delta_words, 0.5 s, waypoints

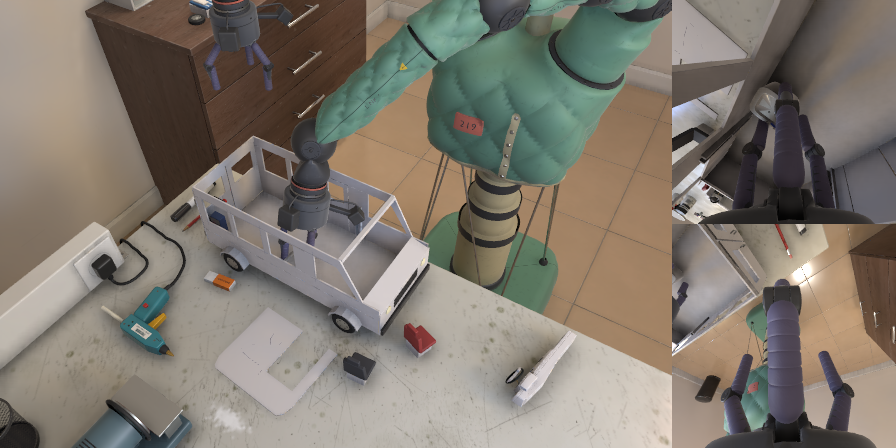R -198 596 928, 0 100 0, -83 0 56, 102. L -101 816 660, -17 95 -25, -46 15 88, 43. Camera 874, -3 74 67, 100 4 0

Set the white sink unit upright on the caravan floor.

R right 0 open 1 L right 0 ccw 1 open 14
